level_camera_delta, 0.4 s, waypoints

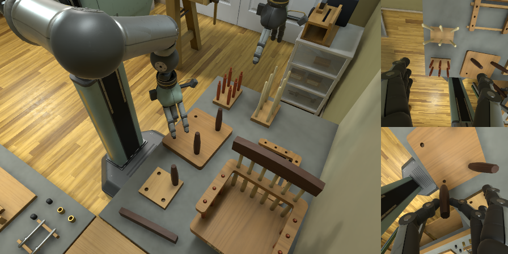R -69 657 562, 0 100 1, 44 1 -90, 14, tips 0 -16 144, 23 79 145, 0 15 146, -23 78 145. L 249 506 729, 0 100 0, -54 0 -84, 126, tips 0 76 145, 23 -74 147, 0 -74 147, -23 -74 147. Base. Camera 823, 0 79 61, 100 0 0

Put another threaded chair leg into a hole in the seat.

R506526503498500499487t500529483i500500500m500456469r500500500 L500500500 B500500500
